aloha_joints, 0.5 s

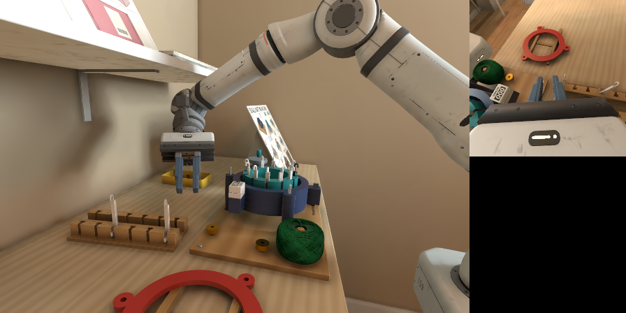R joints 5 43 77 38 93 47, 612 88 896, -39 66 -65, 87 49 -2, 20. Torso joints 359. Base. Camera 362 482 1060, 36 -91 -22, -93 -37 3
[0.091, 0.755, 1.342, 0.668, 1.628, 0.812, 0.18, 0.359, 0.000, 0.000, 0.000]

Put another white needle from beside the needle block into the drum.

[0.125, 0.733, 1.376, 0.788, 1.471, 0.938, 0.18, 0.359, 0.000, 0.000, 0.000]
